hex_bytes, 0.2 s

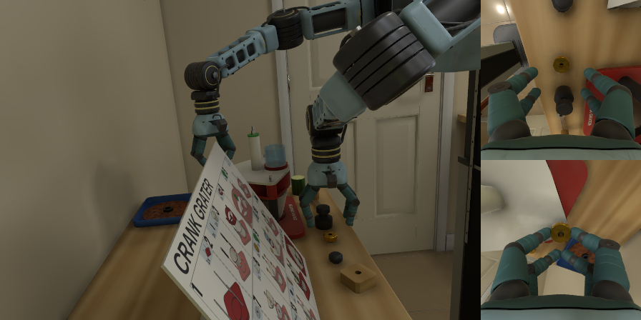R -92 259 890, 0 100 0, -89 0 -46, 23, tips 19 -20 131, 19 20 131, -19 7 127, -19 -7 127. L 160 365 757, 0 100 -1, -99 0 10, 66, tips 18 41 131, 19 -41 131, -19 -41 131, -19 41 131. Base. Camera 414, -3 27 96, 99 10 0

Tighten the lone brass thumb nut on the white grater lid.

8177B0804805802CBDEC980080D7FC8007F07FC8007EF7FF800800800800800800800800800679800800800800800800800800800800800800800800800
